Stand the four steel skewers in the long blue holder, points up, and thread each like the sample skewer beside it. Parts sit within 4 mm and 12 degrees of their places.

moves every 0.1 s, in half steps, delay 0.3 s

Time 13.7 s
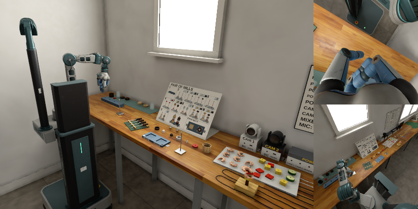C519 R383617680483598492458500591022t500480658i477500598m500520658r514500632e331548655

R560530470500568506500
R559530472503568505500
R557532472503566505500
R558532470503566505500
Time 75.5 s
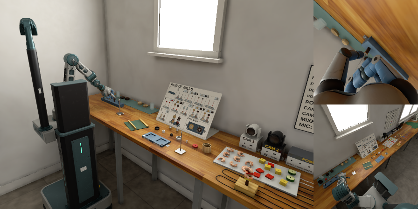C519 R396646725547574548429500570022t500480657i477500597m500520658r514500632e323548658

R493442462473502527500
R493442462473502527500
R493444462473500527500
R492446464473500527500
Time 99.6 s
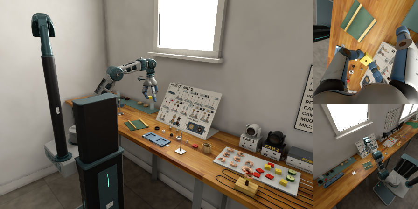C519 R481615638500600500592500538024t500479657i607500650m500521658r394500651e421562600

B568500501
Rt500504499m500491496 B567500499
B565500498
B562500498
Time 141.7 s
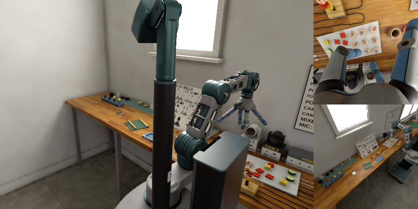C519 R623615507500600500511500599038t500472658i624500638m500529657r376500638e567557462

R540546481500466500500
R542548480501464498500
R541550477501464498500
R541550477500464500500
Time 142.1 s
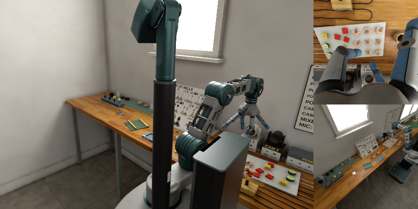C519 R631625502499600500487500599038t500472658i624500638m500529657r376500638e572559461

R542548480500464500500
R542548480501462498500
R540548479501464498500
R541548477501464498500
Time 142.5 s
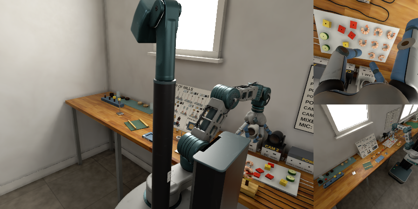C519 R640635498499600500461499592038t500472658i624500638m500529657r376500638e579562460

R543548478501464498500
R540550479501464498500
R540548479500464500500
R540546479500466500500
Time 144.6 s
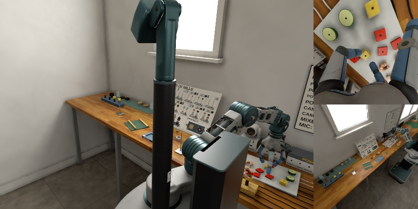C519 R661666487500600500414500550038t500472658i624500638m500529657r376500638e598580457

hold
hold
R500502500
hold
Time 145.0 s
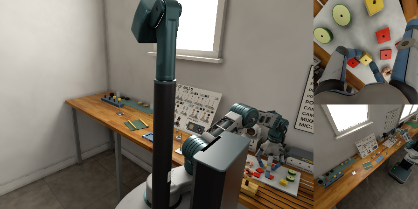C519 R661670487501600500414500551038t500472658i624500638m500529657r376500638e599581457

hold
Rt500505500m500490500
hold
Rt500506500m500495500
Rt500506500m500496500
Rt500502499m500497499
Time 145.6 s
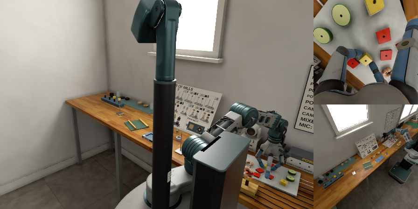C519 R661670487501600500414500551027t500476658i624500638m500521658r376500638e599581457

Rt500503498i497500502m500492497r503500502
Ri495500505r505500505
Rt500505498i493500506m500492497r507500506
Ri493500505r507500505
Ri494500505r506500505
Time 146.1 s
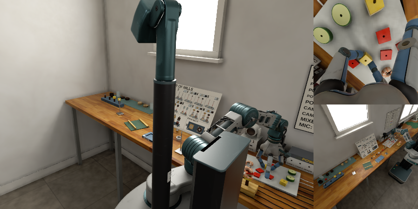C519 R661670488500600500414500551024t500477657i621500640m500520657r379500640e599581457

Ri494500504r506500504
R500498500i494500504r507500504
R497480501500502500500i497500502r503500502
R495458503500506500500i496500502r505500503
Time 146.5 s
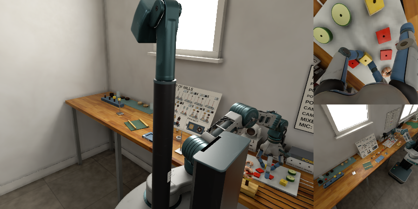C519 R661670488500600500414500551024t500478657i614500647m500520657r386500647e599581457

R484440510500518500500
R474436517499528502500
R466438523499536502500
R466442523498538499500
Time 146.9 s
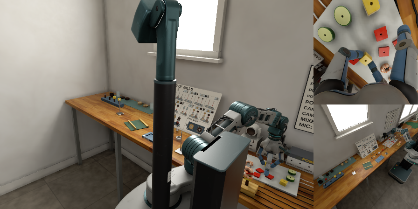C519 R658661489500600501419500558024t500478657i608500650m500520658r392500650e597578457

R466444523498538499500
R465444525499538502500
R463446524499538502500
R466444523500538500500
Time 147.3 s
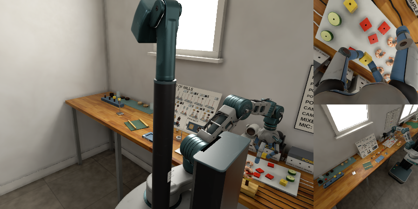C519 R652650493501600500435501576024t500478657i608500650m500520658r393500651e589571460

R463444524500538500500
R466444523499538502500e476484503
R466444521499538502500
R466444521500536500500
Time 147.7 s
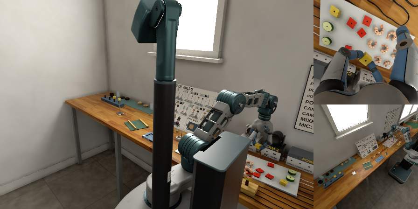C519 R644637499501600500462500592024t500478657i608500650m500520658r393500651e582566462

R465444525500536500500
R465446525500536500500
R469452520499534502500
R471456518499530502500
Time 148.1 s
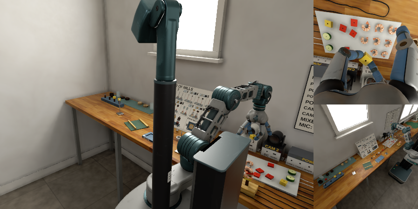C519 R638627503501600500484500599024t500478657i608500650m500520658r393500651e577563463

R478464516500524500500e497498497
R483472514500520500500e500498494
R490480505500514500500
R492486506500508500500
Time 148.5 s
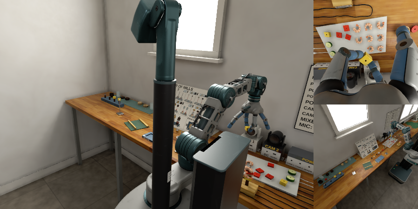C519 R631617507500600500509500600024t500478657i608500650m500520658r393500651e574562465

hold
hold
hold
hold
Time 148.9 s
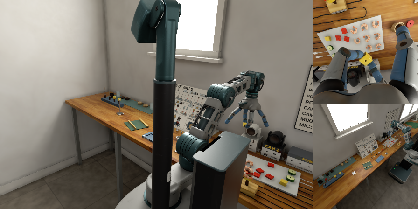C519 R630615508500600500514500599024t500478657i608500650m500520658r393500651e573561464

hold
B502500500
B505500500
B508500500
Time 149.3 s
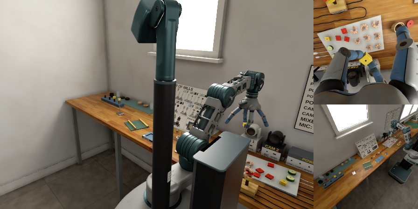C519 R630615508500600500514500599024t500478657i608500650m500520658r393500651e573561465

B512500500
R500498500 B516500499
B520500499
B523500499
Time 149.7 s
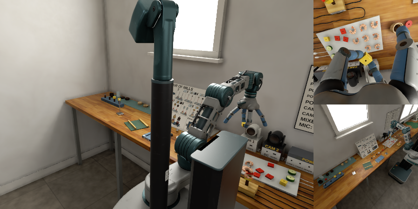C519 R627615511500600500514500599024t500478657i608500650m500520658r393500651e571561467

B526500499
B530500499
B533500498
B536500498
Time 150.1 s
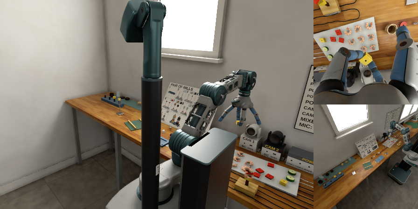C519 R620614516500600500514500599024t500478657i608500650m500520658r393500651e564561473

B539500498
B543500498
B546500498
B548500498
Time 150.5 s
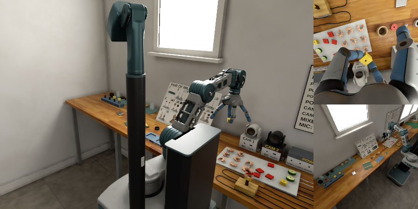C519 R608614528500600500515500599024t500478657i608500650m500520658r393500651e552561483

B551500498
B554500498
B556500498
B559500498
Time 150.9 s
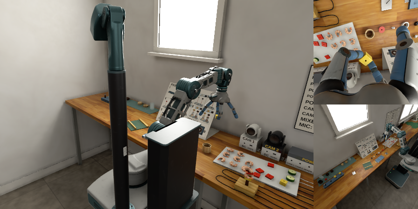C519 R594614539500600500515500599024t500478657i608500650m500520658r393500651e537561497

B561500497
B563500497
B565500497
Rt500503499i499500501m500492496 B567500497
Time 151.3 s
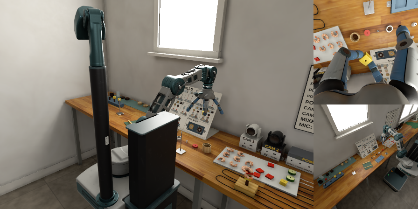C519 R576614556500600500516500599024t500478657i608500650m500520658r393500651e519561514

B569500497
B570500497
B571500497
B573500497
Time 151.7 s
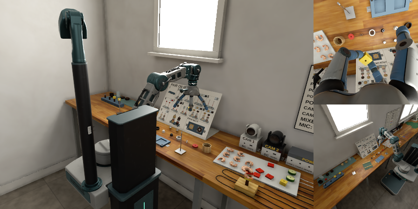C519 R552614577500600500517500599024t500477658i607500651m500520657r393500651e498561533

B574500497
B574500497
B575499497
B576499496
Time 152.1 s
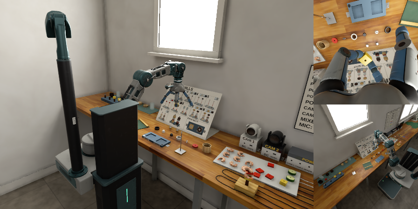C519 R533614596500600500517500598024t500477658i607500651m500519657r393500651e475561554

B576500498
B576500500
B576500498
B576500496
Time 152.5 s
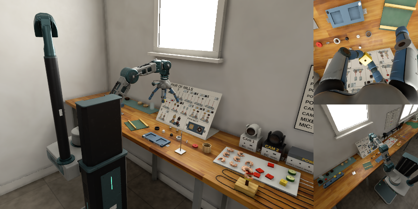C519 R507614620500600500518500598024t500477658i607500651m500519657r393500651e452561576

B576500497
B576500497
B575499497
B574499496
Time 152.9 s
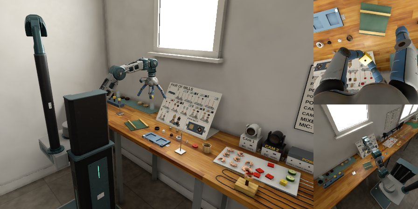C519 R487614639500600500519500598024t500477658i607500651m500519657r393500651e428561599

B573500498
B571500499
B570500498
B569500497
